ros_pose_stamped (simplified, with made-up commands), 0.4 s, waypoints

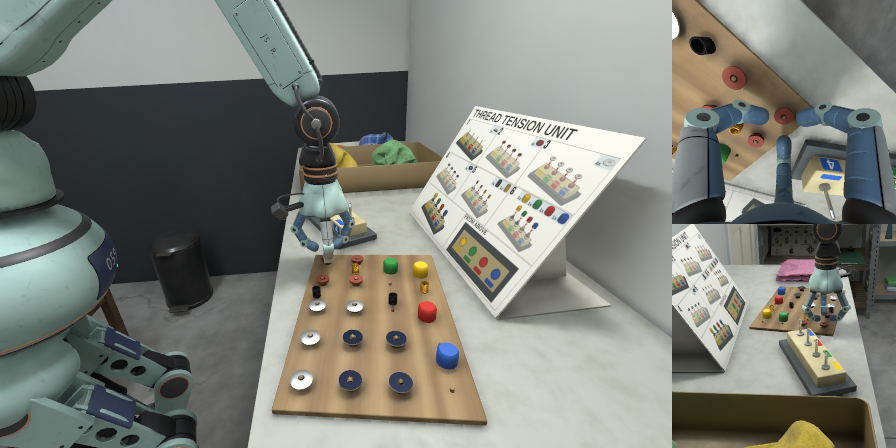R 447 -166 794, 0 0 -100, 30 95 0, 33, tips 0 -27 133, 20 12 132, -20 12 132. Camera 237 -686 1118, 37 83 -43, 90 -43 -5
pose: {position: {x: 0.4466, y: -0.1656, z: 0.7945}, orientation: {x: -0.154, y: -0.988, z: 0.000, w: 0.001}}
gripper: {position: 0.0331}
thumb: {thumb_x: 0.0000, thumb_y: -0.0268, thumb_z: 0.1328}
index: {index_x: 0.0203, index_y: 0.0117, index_z: 0.1320}
middle: {middle_x: -0.0203, middle_y: 0.0117, middle_z: 0.1320}

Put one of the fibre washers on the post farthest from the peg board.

pose: {position: {x: 0.4479, y: -0.1644, z: 0.7837}, orientation: {x: -0.154, y: -0.988, z: 0.000, w: 0.001}}
gripper: {position: 0.0347}
thumb: {thumb_x: 0.0000, thumb_y: -0.0253, thumb_z: 0.1326}
index: {index_x: 0.0220, index_y: 0.0126, index_z: 0.1326}
middle: {middle_x: -0.0213, middle_y: 0.0124, middle_z: 0.1324}
